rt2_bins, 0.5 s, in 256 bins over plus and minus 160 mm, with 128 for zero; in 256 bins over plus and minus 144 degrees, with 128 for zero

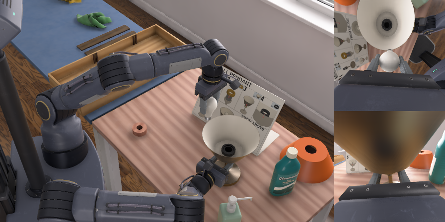R 632 43 103, 79 62 -3, 62 -79 -1, 44. L 567 108 313, -1 0 -100, -84 -55 1, 52. Base. Camera 210 -896 1323, 15 70 -70, 98 -21 0

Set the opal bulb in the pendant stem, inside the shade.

0 128 128 128 128 128 128 176 173 82 93 128 128 150 136 128 128 128
